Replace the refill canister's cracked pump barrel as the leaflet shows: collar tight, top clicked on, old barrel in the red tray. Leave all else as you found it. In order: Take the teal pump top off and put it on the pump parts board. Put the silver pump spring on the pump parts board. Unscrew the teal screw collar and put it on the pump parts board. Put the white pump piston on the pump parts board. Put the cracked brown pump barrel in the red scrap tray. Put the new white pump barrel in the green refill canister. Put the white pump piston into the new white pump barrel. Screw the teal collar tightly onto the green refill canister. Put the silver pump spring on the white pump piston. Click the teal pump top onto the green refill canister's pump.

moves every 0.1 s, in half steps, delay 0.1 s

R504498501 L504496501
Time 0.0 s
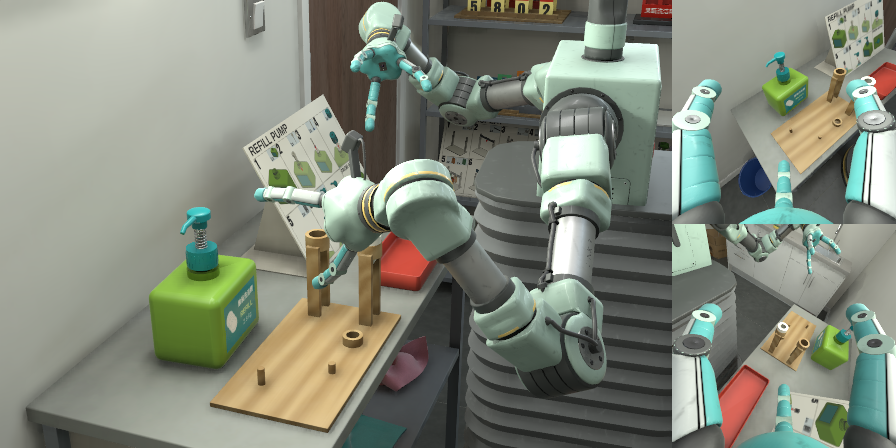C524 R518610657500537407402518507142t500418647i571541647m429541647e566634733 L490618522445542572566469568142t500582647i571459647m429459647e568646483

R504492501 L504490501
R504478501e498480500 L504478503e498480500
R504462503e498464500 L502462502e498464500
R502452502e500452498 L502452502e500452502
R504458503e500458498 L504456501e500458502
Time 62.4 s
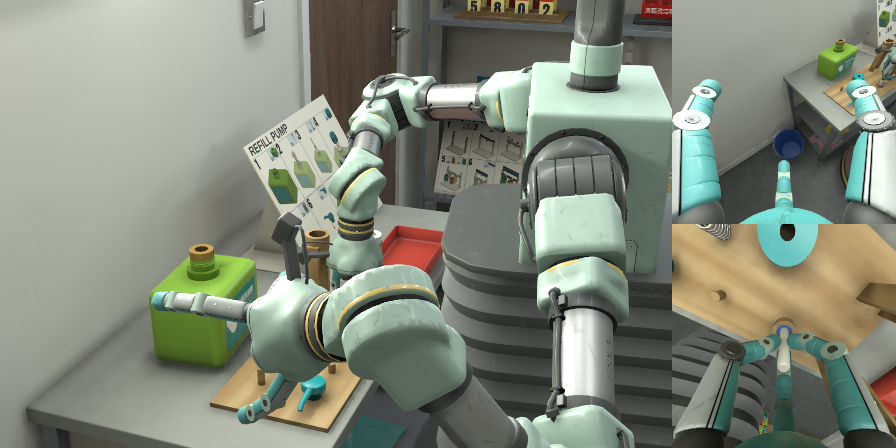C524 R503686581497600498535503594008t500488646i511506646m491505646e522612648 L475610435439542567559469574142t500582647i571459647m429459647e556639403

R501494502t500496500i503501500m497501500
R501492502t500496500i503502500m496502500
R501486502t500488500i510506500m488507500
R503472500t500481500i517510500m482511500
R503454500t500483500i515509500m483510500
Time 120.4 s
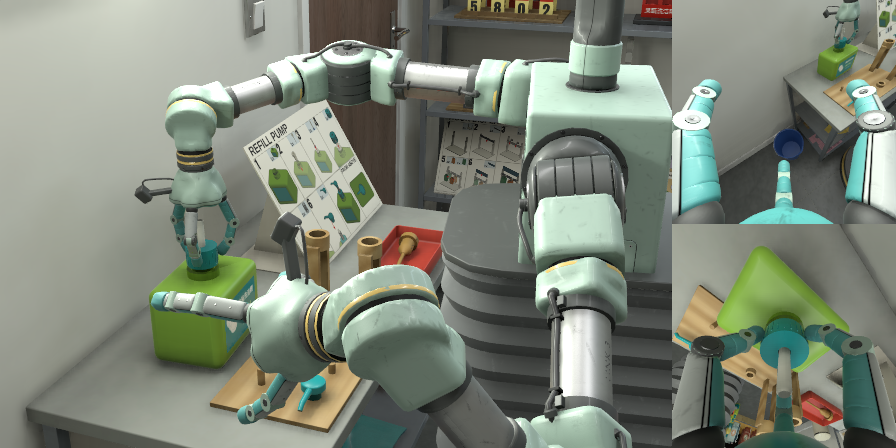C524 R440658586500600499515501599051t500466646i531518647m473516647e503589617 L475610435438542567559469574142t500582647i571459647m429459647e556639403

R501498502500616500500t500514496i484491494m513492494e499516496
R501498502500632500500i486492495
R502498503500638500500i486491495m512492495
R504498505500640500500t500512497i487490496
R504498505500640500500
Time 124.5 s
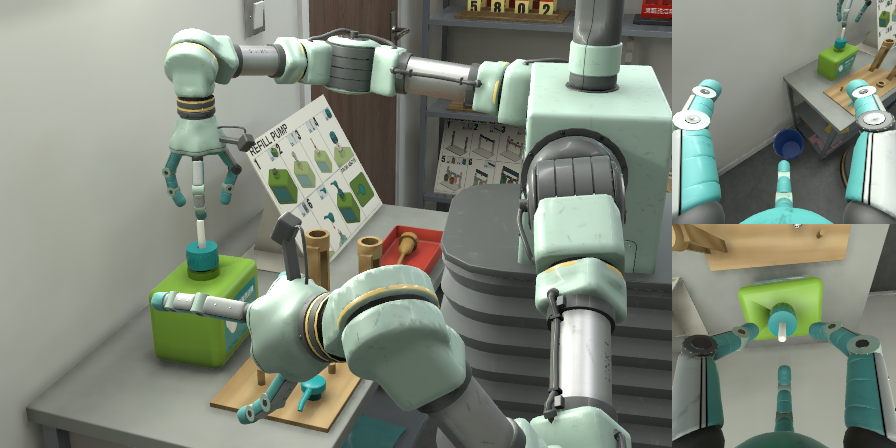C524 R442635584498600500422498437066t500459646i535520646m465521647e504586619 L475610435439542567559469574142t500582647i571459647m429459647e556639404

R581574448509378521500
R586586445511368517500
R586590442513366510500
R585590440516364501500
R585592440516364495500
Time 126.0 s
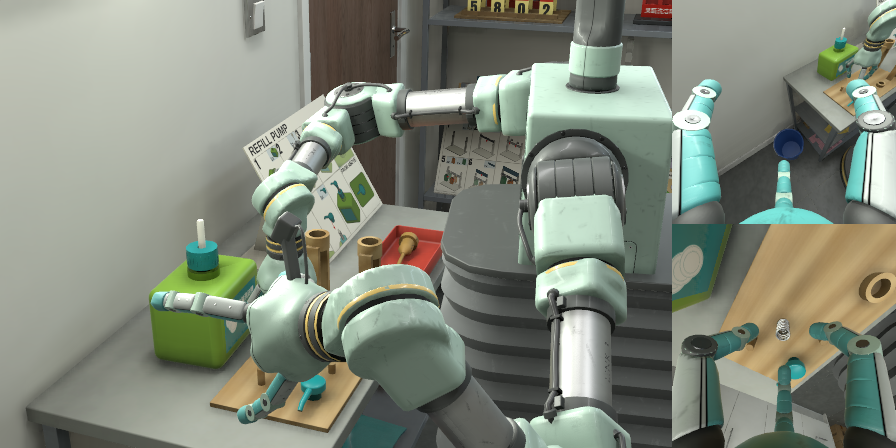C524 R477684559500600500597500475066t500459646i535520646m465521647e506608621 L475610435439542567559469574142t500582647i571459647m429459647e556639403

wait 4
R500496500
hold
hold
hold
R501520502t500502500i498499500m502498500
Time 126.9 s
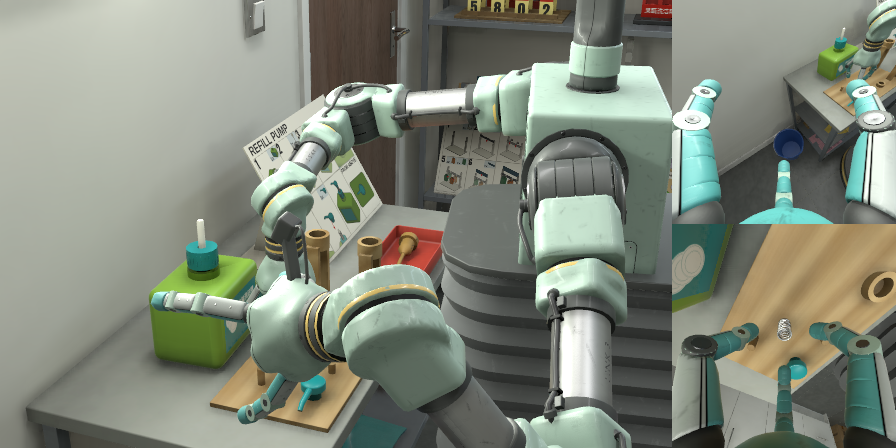C524 R477684558500600500597500475066t500459646i535520646m465521647e505608621 L475610435439542567559469574142t500582647i571459647m429459647e556639403

R500542503t500510500i491495500m509494500
R501554504t500506500i495498500m504497500
R501546504i494497499m506497499
R501528502t500502500i498499500m503498500
R503514500t500504500i496498500m504497500
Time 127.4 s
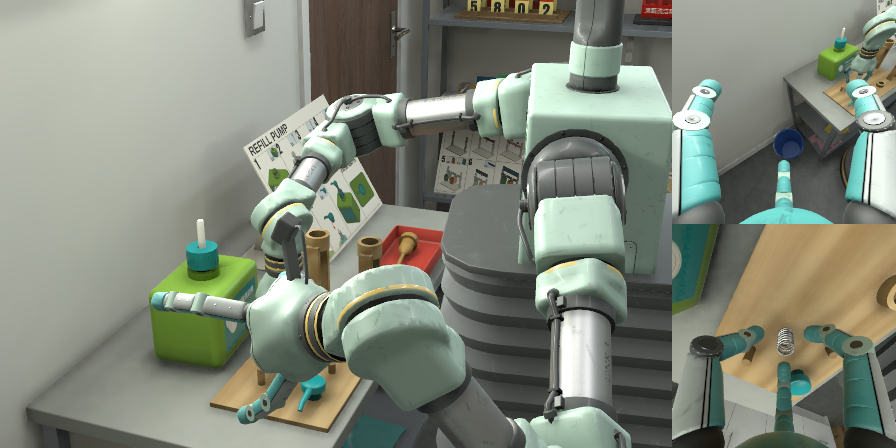C524 R476693559500600500597500475052t500466646i529517646m471517646e506613620 L475610435439542567559469574142t500582647i571459647m429459647e556639403

R503502500m503498500
Ri497498500m503498499
Rt500506498i492495497m509495497
Rt500501500i499499500m502499500
Rt500502501i499499501m501500501
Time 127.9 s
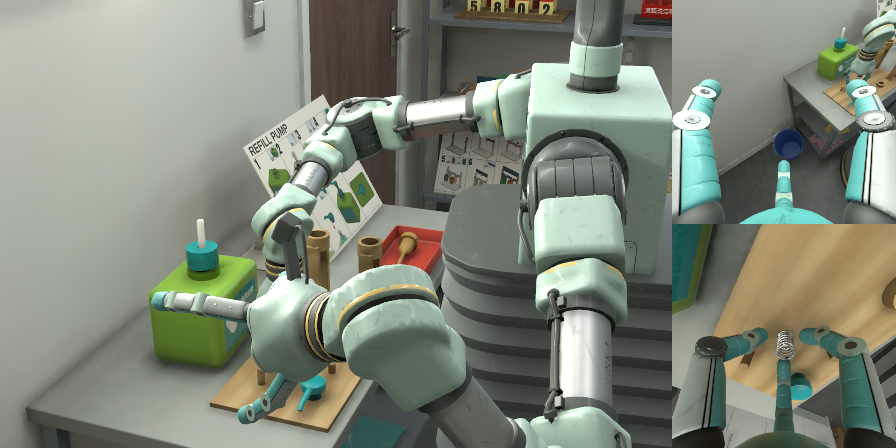C524 R477694558500600500597500475037t500472645i523513645m478513645e506615619 L475610435438542567559469574142t500582647i571459647m429459647e556639403

Rt500502502i499499502m501499502
Rt500504501m503498501
Rt500506500i496498500m504498500
Rt500506500i495497500m505497500
Rt500506500i495497500m505497500
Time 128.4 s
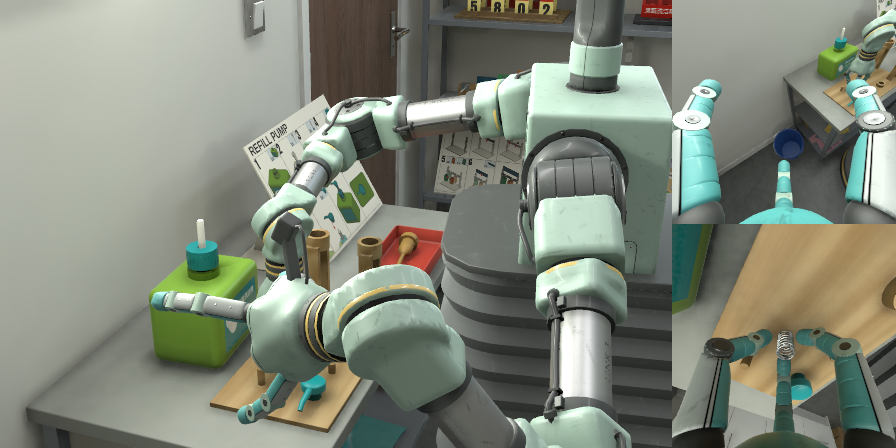C524 R477694558500600500597500475031t500477647i521512647m480511647e506615620 L475610435439542567559469574142t500582647i571459647m429459647e556639403

Rt500506500i495497500m505497500
Rt500506500i495497500m505497500
Rt500506500i495497500m505497500
Ri495497500m505497500
Rt500504498i496498498m504498498
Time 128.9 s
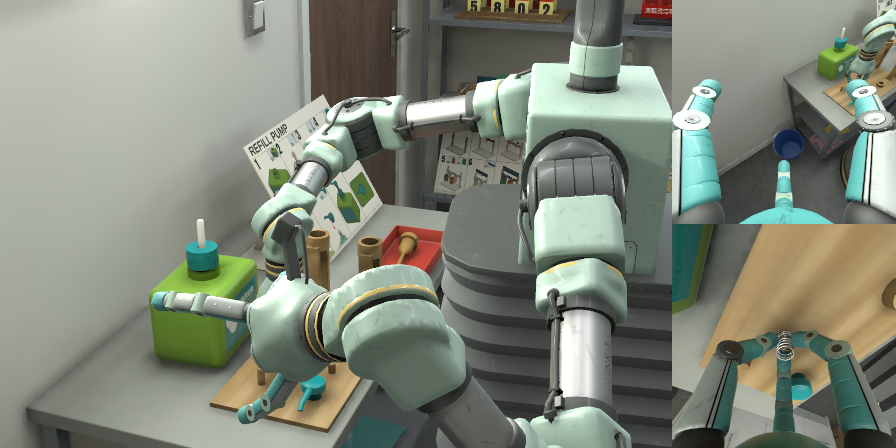C524 R477694558500600500597500475017t500484648i515509648m486508648e506615620 L475610435439542567559469574142t500582647i571459647m429459647e556639403

Rt500506496i492495495m508496495
Rt500510494i488493492m512493492
R501494502t500509495
R501472502m511494494
R498444504i489493494m510495494
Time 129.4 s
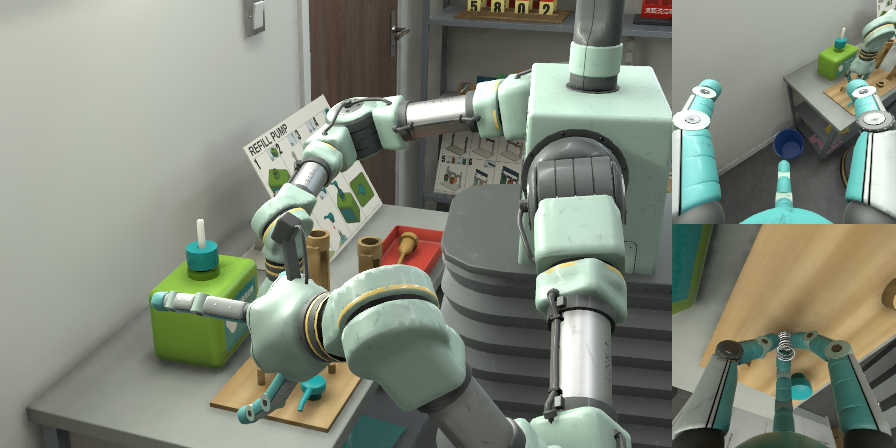C524 R477694558500600500597500475014t500486646i515508646m487507646e506615620 L475610435439542567559469574142t500582647i571459647m429459647e556639403

R484414515499500506500
R469398529498500511500
R453388541496500518500
R443386548496500521500
R438386550496500518500
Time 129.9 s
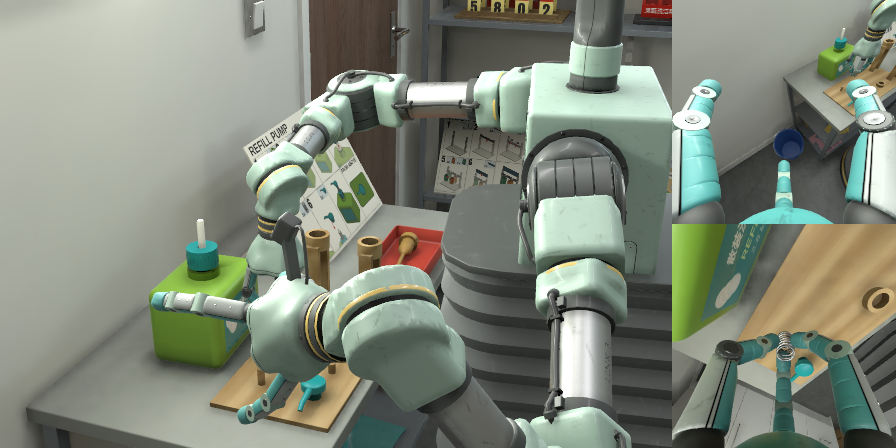C524 R470675563493600499597507475015t500486646i514508646m487507646e506604624 L475610435439542567559469574142t500582647i571459647m429459647e556639403

R433384551500500513500
R433384551
R433384551m511496495
R433386551504500495500
R433386551503500488500
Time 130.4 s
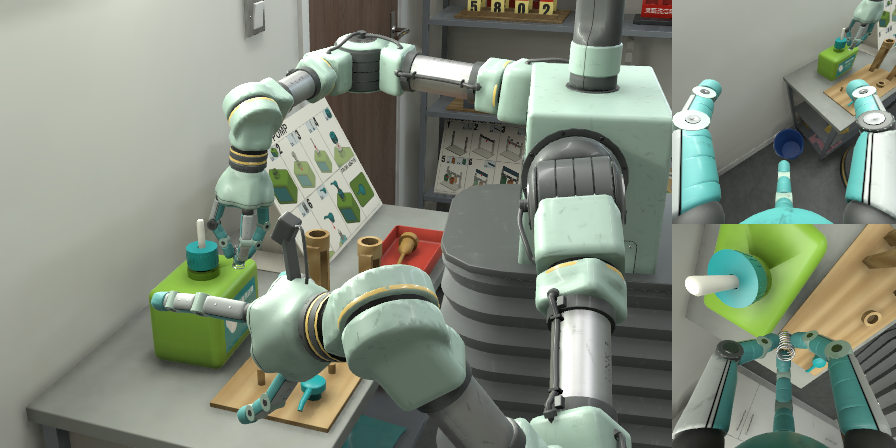C524 R455651574486599498596513475015t500486646i515508646m487507646e509588630 L475610435438542567559469574142t500582647i571459647m429459647e556639403

R435388550504500482500
R436394548503500480500
R446416541501500484500
R457444533500500490500
R474484522
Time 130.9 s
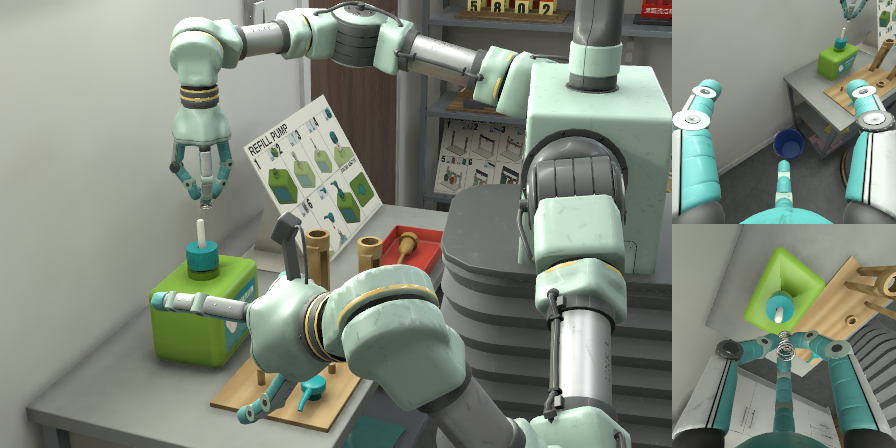C524 R442630584498600500597501475015t500486646i515509646m487507646e506573618 L475610435438542567559469574142t500582647i571459647m429459647e556639403

R490514513502500499500
R499524506
R502516503
hold
hold
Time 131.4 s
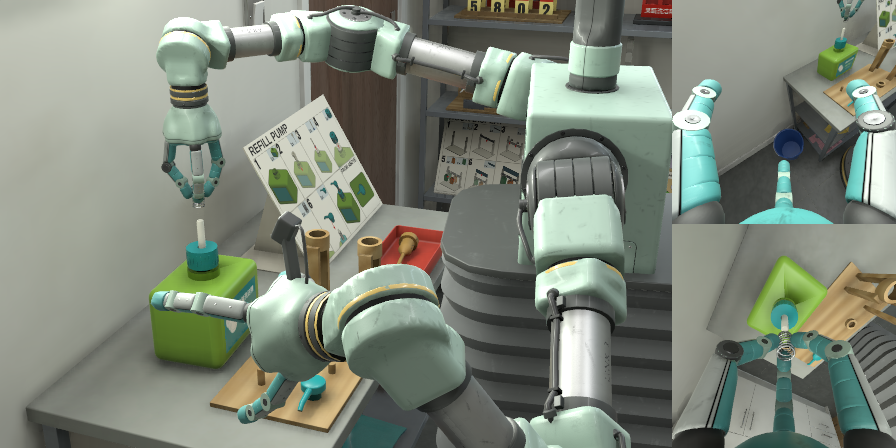C524 R439631586500600500597500475015t500486646i515509646m487507646e505574614 L475610435439542567559469574142t500582647i571459647m429459647e556639403

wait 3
R507498502
hold
hold
R504498502
hold
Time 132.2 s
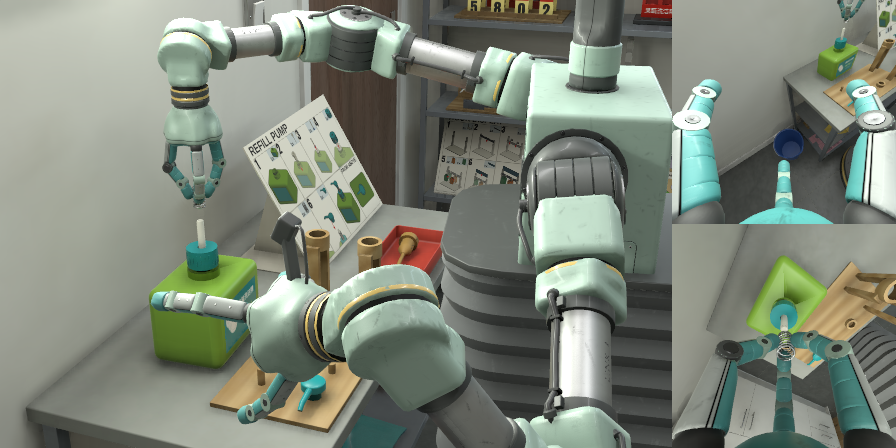C524 R439632586500600500597500475015t500486646i515509646m487507646e505574614 L475610435438542567559469574142t500582647i571459647m429459647e556639403

hold
R503514500499500498500
R502528499500500497500
R502536499
R501530502t500507497i488492493m511496495
R504524502
R504520502
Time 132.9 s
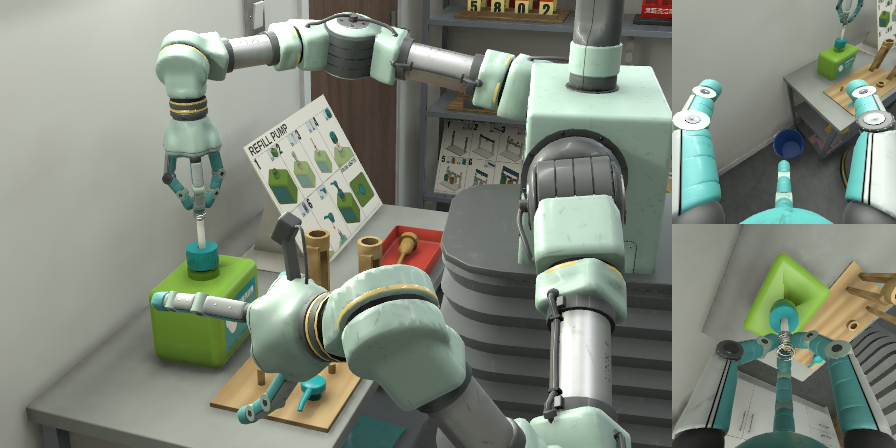C524 R439637585501600501597499475015t500486646i515509646m487507646e504577613 L475610435439542567559469574142t500582647i571459647m429459647e556639403

hold
hold
hold
hold
R504512502
R504528502
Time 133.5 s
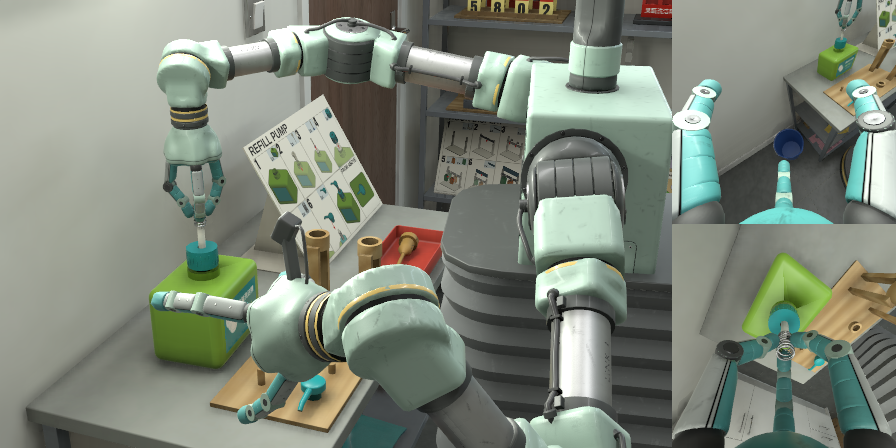C524 R439640585501600501597499475015t500485646i515508646m488507646e504579614 L475610435439542567559469574142t500582647i571459647m429459647e556639403

R504542502
R504544502
R504538502
R504530502
R504516502
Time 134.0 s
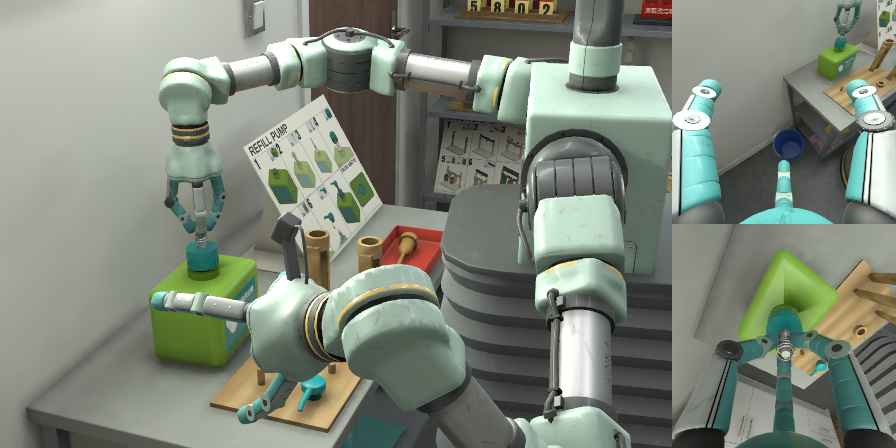C524 R439648585501600501597499475015t500485646i515508646m488507646e503584615 L475610435439542567559469574142t500582647i571459647m429459647e556639403

hold
hold
hold
Rt500504498i493496497m505498498
R504496502t500501500i499500500m501500500
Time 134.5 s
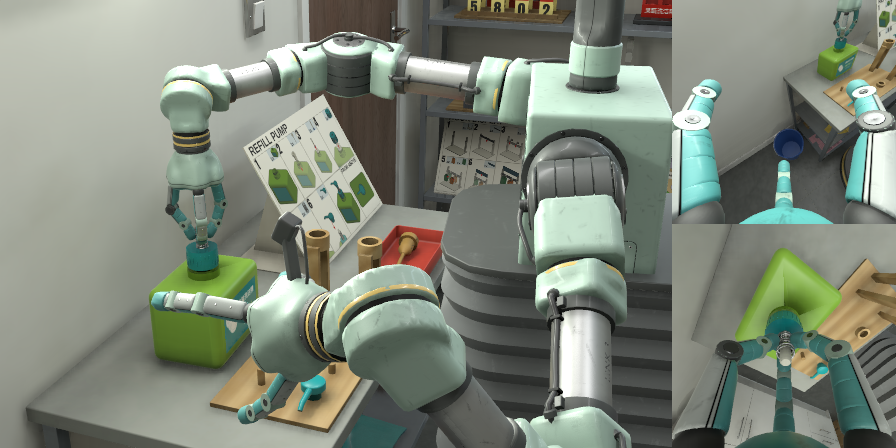C524 R439650585501600501597499475015t500485646i515508646m487507646e503585615 L475610435438542567559469574142t500582647i571459647m429459647e556639403

R504494502t500498500i501501500m499501500
R504488502t500497500i502501500m498501500
R504470502t500496499i503501499m497502499
R504446502t500492500i507504500m493504500
R503422500t500484500i513508500m486508500
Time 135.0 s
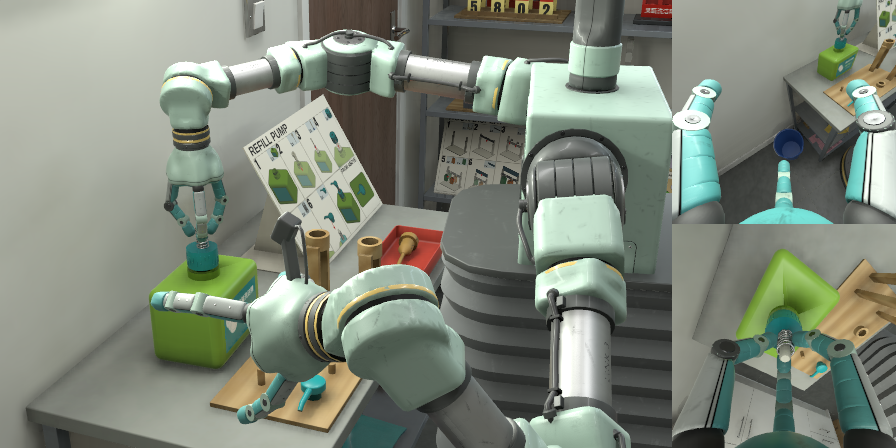C524 R439647586501600501597499475022t500481646i517510646m485509646e503584615 L475610435439542567559469574142t500582647i571459647m429459647e556639403

R509416496498498501500t500483500i514508500m485509500
R525440481499494506500i510506500m488507500
R546476465498490511500t500494500
R559514452500486523500e518514564
R567534446499484531500
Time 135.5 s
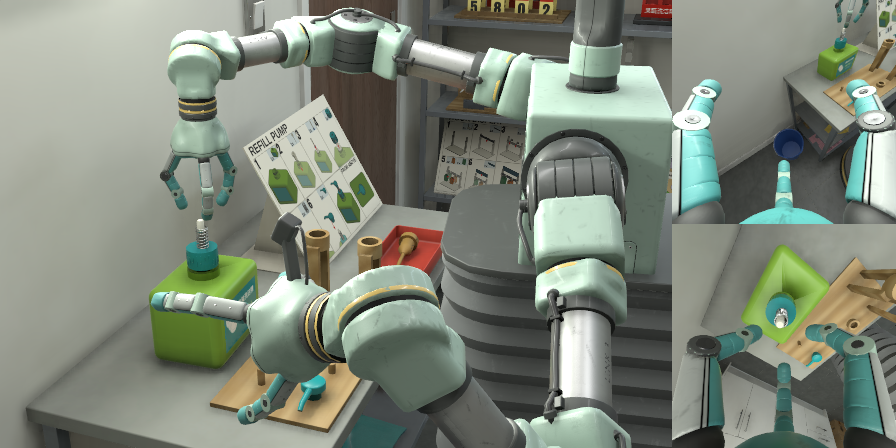C524 R443636582497600500598503478057t500463646i532518647m469518646e505576617 L475610435439542567559469574142t500582647i571459647m429459647e556639403

R574550442496482538500
R577560436494482542500
R584572431494480535500
R584578426494478522500
R586582425496476508500
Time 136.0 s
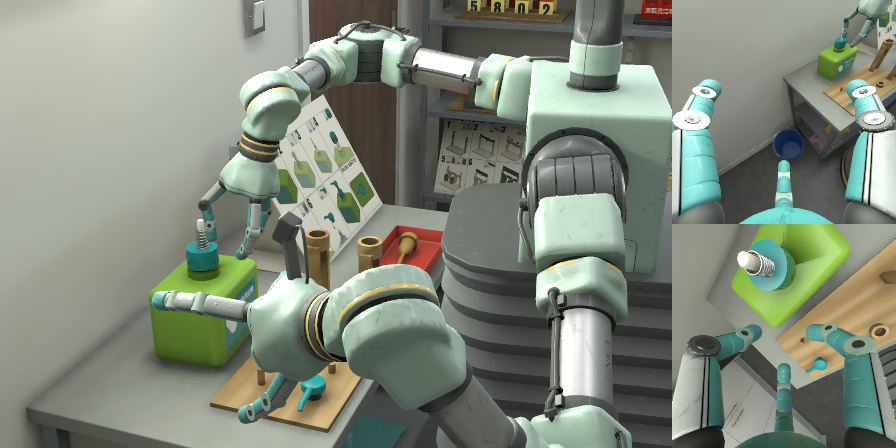C524 R458648568470595496595529491058t500463646i532518647m468519646e510584631 L475610435439542567559469574142t500582647i571459647m429459647e556639404

R585584423499476498500
R583582427503476488500
R580580427506478475500
R575576430511478464500
R572576430514480459500
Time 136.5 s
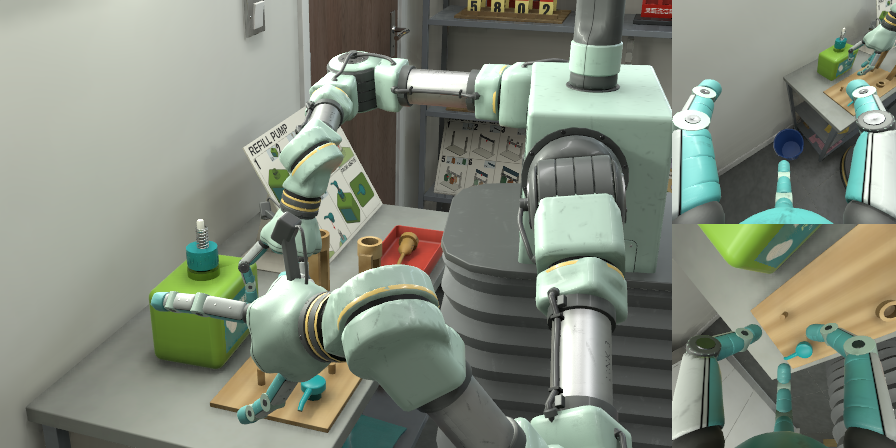C524 R475666552477597493597523508058t500463646i532518647m468519646e506595625 L475610435439542567559469574142t500582647i571459647m429459647e556639404

R566574438513480465500
R557572446511482472500
R542566466505486484500
R525560483
R510542497
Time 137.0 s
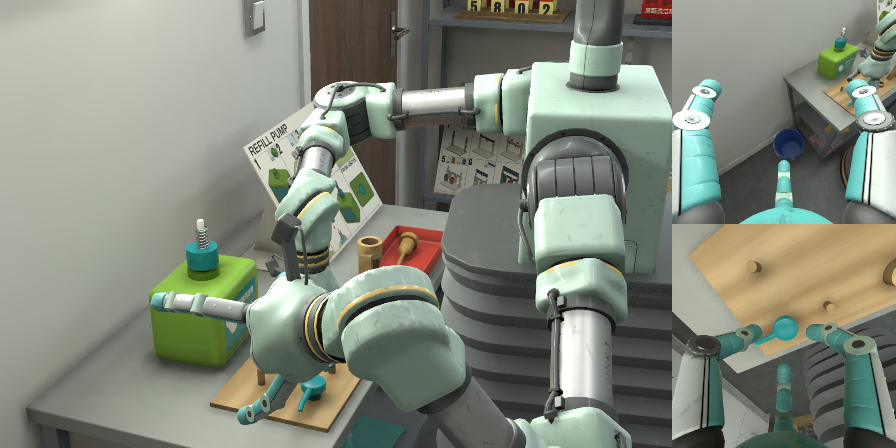C524 R488682540500600500598500522058t500463646i532518647m468519646e501605608 L475610435439542567559469574142t500582647i571459647m429459647e556639404

R503522500500500500500
R501506502
hold
hold
hold
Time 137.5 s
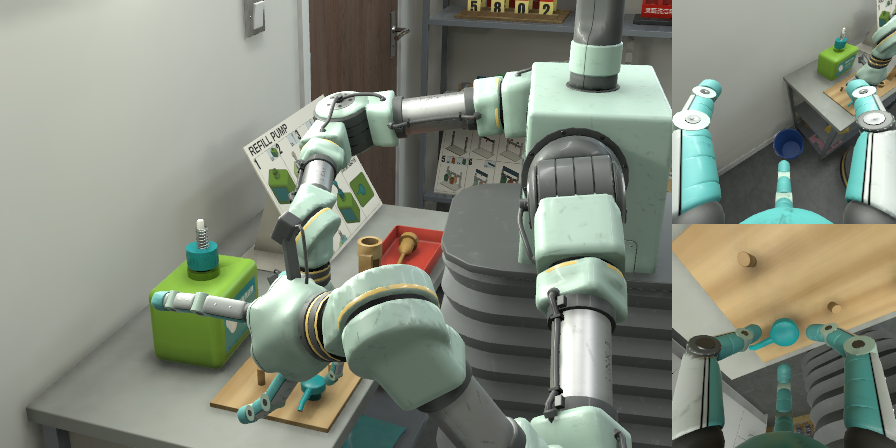C524 R488687539500600500598500522058t500463646i532518647m468519646e501609606 L475610435438542567559469574142t500582647i571459647m429459647e556639404

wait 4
R500496500
hold
hold
hold
R501514504
R502532506501500502500
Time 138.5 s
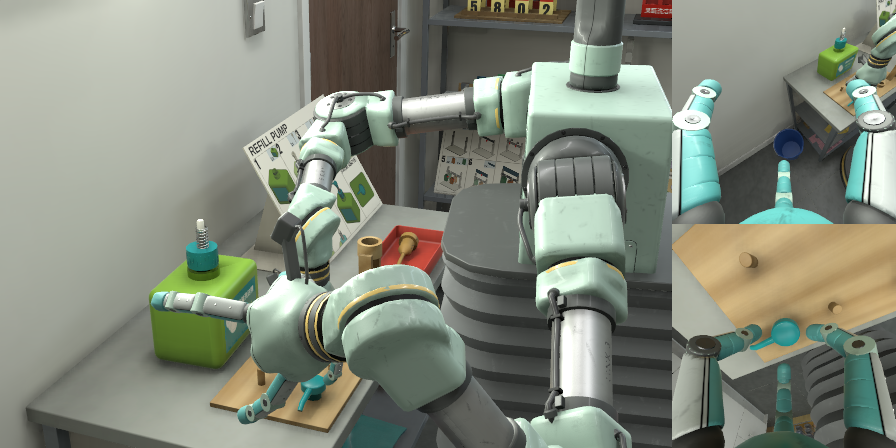C524 R488686539500600500598500522058t500463646i532518647m468519646e501609606 L475610435439542567559469574142t500582647i571459647m429459647e556639404

R502542506
R502536503
R501522502
hold
R501500502
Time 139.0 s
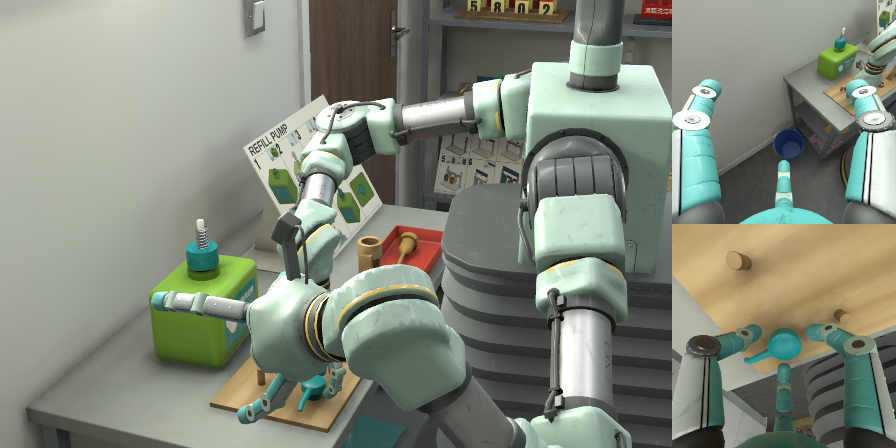C524 R488694540500600500598500522058t500463646i532518647m468519646e502613605 L475610435439542567559469574142t500582647i571459647m429459647e556639404

hold
hold
Rt500505500i496497500m504498500
hold
Ri496498500
Rt500505500i495498500m503498500
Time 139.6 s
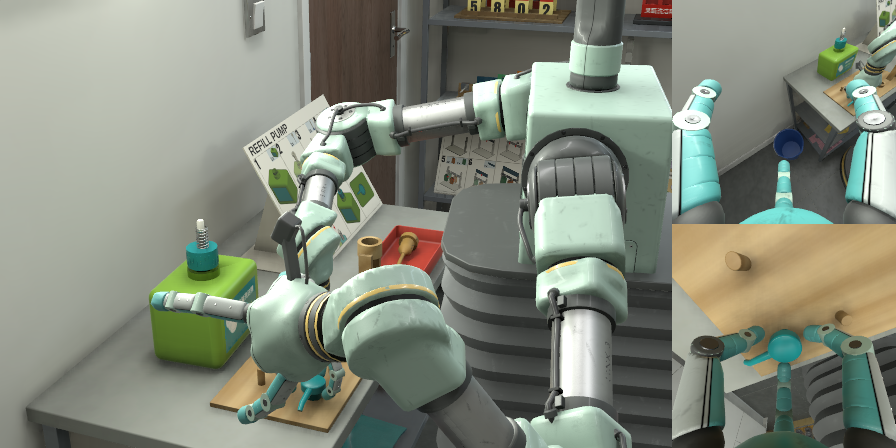C524 R487694540500600500598500522050t500467646i529516647m471517646e502613605 L475610435439542567559469574142t500582647i571459647m429459647e556639404

Ri495498500m503498500
Rt500505500i496498500m503498500
Rt500505500i496497500m503498500
Ri496497500m503498500
Rt500504500i496497500m503498500
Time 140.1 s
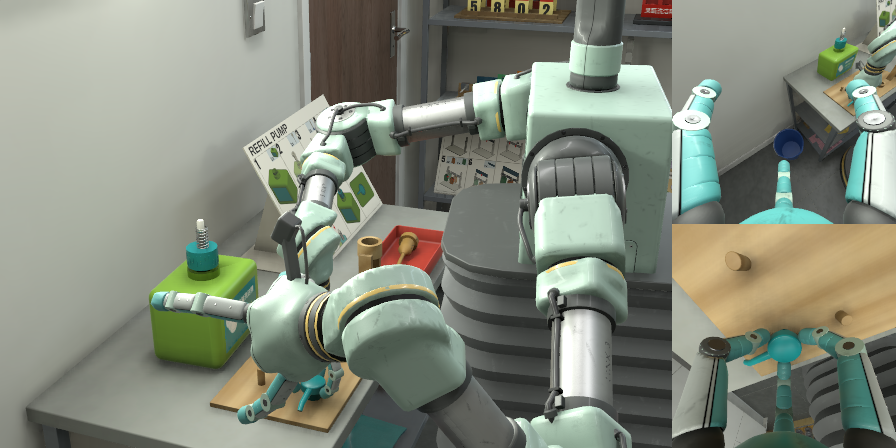C524 R487694540500600500598500522038t500474646i523514647m475515646e502613606 L475610435439542567559469574142t500582647i571459647m429459647e556639404

Rt500502500i498499500m503498500
R503486500t500501500m500500501
R503466500t500504498i494496497m505497498
R499442506498500501500t500508497i489493495m509495496
R491424514498500504500t500509497i488493495m511494495
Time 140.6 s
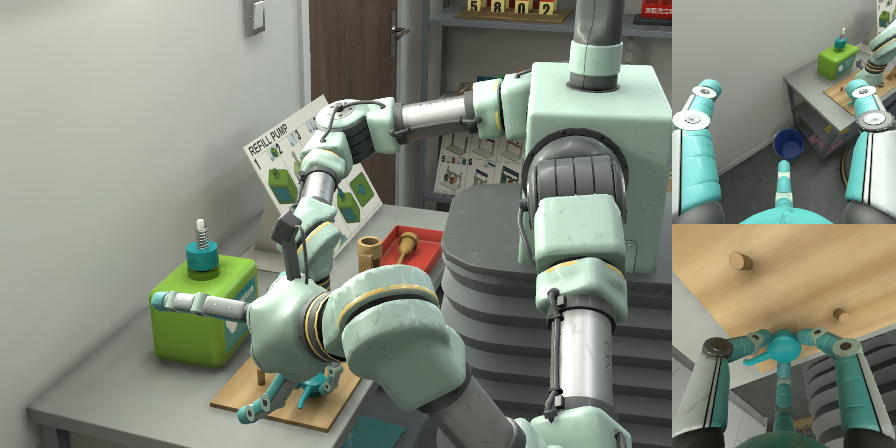C524 R487691540500600500598500522035t500476646i521513647m477513647e502612606 L475610435439542567559469574142t500582647i571459647m429459647e556639404

R478414527496500511500t500506498i491495497m508496497
R458410544493500520500
R446410558490500530500
R440410566489500538500
R440410566491500537500
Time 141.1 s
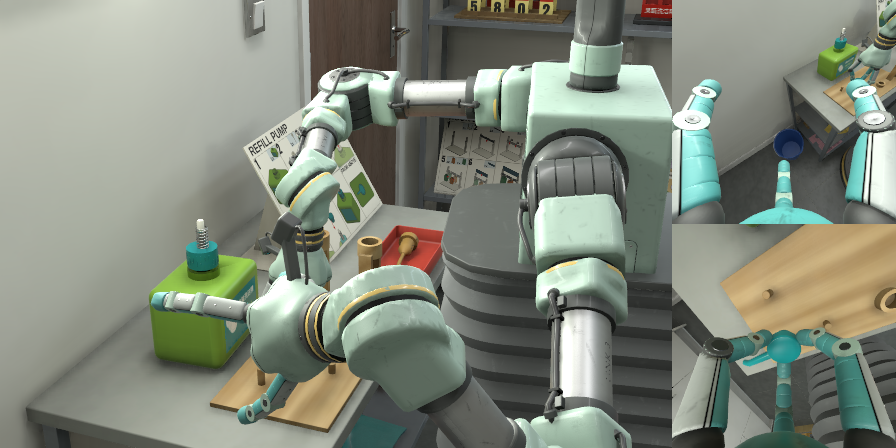C524 R480673547487599496597514522034t500476646i521512647m477513646e503600615 L475610435439542567559469574142t500582647i571459647m429459647e556639404

R438408567494500532500
R435406567499500521500
R431404568502500513500
R431404568505500506500
R431404568507500500500
